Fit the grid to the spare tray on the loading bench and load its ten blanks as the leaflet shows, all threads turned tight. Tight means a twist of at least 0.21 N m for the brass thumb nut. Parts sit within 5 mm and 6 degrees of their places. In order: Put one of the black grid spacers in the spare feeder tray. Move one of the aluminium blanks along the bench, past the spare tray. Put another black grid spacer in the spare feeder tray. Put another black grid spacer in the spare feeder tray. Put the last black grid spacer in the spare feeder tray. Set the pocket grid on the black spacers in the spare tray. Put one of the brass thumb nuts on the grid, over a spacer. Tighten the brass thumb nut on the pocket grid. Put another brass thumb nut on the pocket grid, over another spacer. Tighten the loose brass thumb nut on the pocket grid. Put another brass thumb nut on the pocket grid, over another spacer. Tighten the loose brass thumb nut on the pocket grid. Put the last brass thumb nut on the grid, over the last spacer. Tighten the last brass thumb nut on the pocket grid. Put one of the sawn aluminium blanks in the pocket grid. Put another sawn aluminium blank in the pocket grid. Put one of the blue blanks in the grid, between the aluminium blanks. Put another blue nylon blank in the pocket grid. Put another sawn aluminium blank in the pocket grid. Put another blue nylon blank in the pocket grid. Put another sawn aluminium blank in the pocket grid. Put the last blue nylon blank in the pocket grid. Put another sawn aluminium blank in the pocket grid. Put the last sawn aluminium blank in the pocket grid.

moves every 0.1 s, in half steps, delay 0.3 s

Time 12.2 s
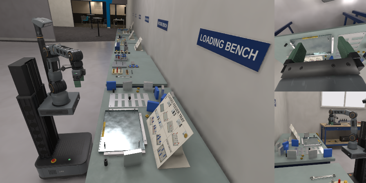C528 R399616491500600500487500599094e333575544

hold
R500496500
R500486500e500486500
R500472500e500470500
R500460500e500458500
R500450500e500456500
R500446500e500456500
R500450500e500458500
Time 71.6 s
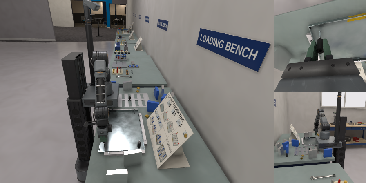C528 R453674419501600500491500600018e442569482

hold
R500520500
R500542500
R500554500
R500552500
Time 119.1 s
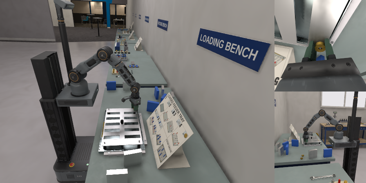C528 R498681514500600500456500590027e440571526

R502500499500616500500
R502500499500616500500
R502500499500614500500
R502500499500614500500
R502500499500616500500
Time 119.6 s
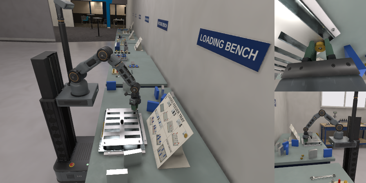C528 R498681514500600500557500582027e440571526

R502500499500616500500
R500500500500614500500
R500500500500616500500
R500500500500616500500
R500500500500614500500
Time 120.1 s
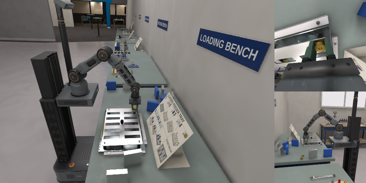C528 R498681514500600500600500491027e440571526

R500500500500606500516
R500500500500568500500
R500500500500526500500
hold
hold
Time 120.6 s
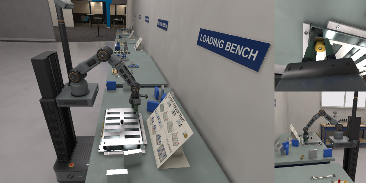C528 R499681514500600500543500410027e440571526

hold
hold
hold
R500500500500452500500
R499500498500406500500
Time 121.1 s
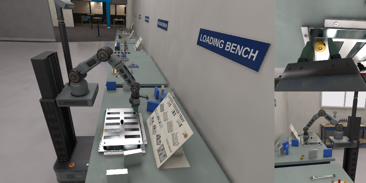C528 R499681514500600500532500405043e440571526

R499500498500388500500
R500500500500386500500
R500500500500386500500
R500500500500384500500
R500498500500386500500
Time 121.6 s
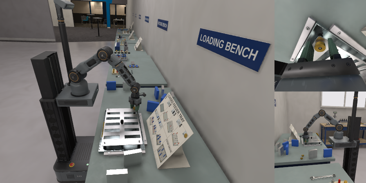C528 R498681514500600500588499453043e440571526

R500498500500386500500
R500500500500384500500
R500500500500384500500
R500500500500386500500
R500500500500386500500
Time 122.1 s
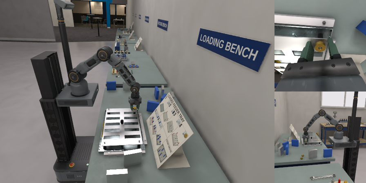C528 R498681514501600500589499545043e440571526

R500500500498386501500
R500500500498386501500
R500500500500384500500
R500500500500386500500
R500500500500386500500
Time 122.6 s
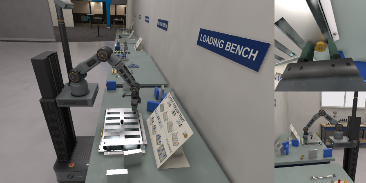C528 R498681514501600500505500600043e440571526

R500500500500384500500
R500500500500384500500
R500500500500386500500
R500500500500386500500
R500500500500386500500
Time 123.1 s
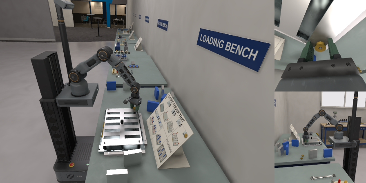C528 R498681514501600500415500553043e440571526

R500500500500384500500
R500500500499386498500
R500500500499386498500
R500500500500394500460
R500500500500432500460
